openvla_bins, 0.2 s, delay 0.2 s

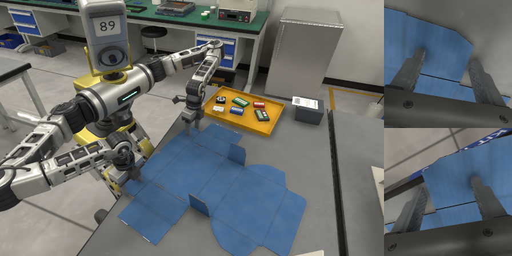R -209 203 834, 3 74 67, 56 -57 61, 60. L 3 7 1074, -4 80 60, 57 -47 67, 59. Base. Camera 702, 1 -77 -64

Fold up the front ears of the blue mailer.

130 126 130 128 128 128 138 127 129 125 128 128 128 138 128 128 128
